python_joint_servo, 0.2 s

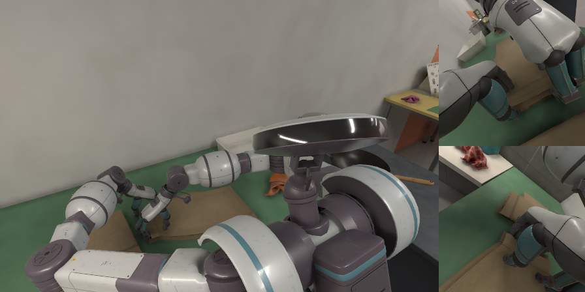R joints 99 19 -90 93 83 -49 -17, 642 201 30, 1 0 -100, 3 100 0, 55, tips 21 20 153, 30 96 155, 6 95 154. L joints 92 45 -75 80 108 -67 -67, 761 194 24, -1 -1 -100, 4 100 -1, 56, tips 21 -20 153, 29 -96 155, 6 -96 155. Torso joints 439. Base. Camera -189 421 962, 72 -45 -53, -52 -86 3
right.servo_j([1.736, 0.329, -1.573, 1.632, 1.445, -0.860, -0.303])
right.gripper.move(0.055)
right.move_thumb(0.021, 0.020, 0.153)
right.move_index(0.030, 0.096, 0.155)
right.move_middle(0.006, 0.095, 0.154)
left.servo_j([1.613, 0.784, -1.304, 1.400, 1.882, -1.176, -1.165])
left.gripper.move(0.056)
left.move_thumb(0.021, -0.020, 0.153)
left.move_index(0.029, -0.096, 0.155)
left.move_middle(0.006, -0.096, 0.155)
torso.move(0.439)
base.move(0.000, 0.000, 0.000)

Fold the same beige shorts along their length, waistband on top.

right.servo_j([1.735, 0.328, -1.582, 1.625, 1.448, -0.850, -0.309])
right.move_middle(0.006, 0.096, 0.154)
left.servo_j([1.609, 0.782, -1.306, 1.395, 1.880, -1.174, -1.168])
left.move_thumb(0.021, -0.019, 0.153)
left.move_index(0.030, -0.096, 0.155)
left.move_middle(0.005, -0.097, 0.154)
